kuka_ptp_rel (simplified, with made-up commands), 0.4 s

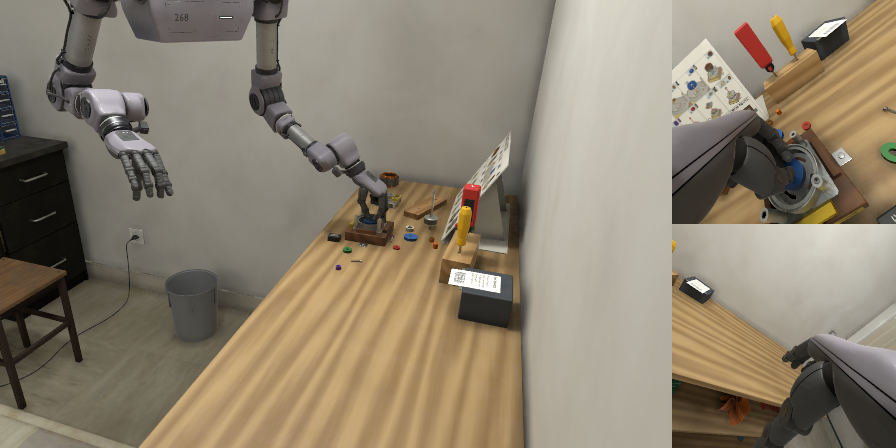R joints -40 8 138 0 -41 0, 323 -291 287, 35 -8 -93, 93 13 34, 96, tips 15 -12 123, 26 105 124, 5 106 125, -16 106 122, -40 102 103. L joints -19 7 89 -20 -40 45, 346 362 66, 1 0 -100, -88 -48 0, 5, tips 16 -39 122, 22 -60 124, 5 -59 124, -11 -40 63, -27 -37 57. Torso joints 697. Base. Camera 1273 -666 658, -66 63 -41, 68 73 3

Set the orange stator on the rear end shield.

L: PTP_REL {A1 -0.88, A2 0.36, A3 3.84, A4 1.34, A5 -2.84, A6 -1.31}
L: GRIP(18.6)
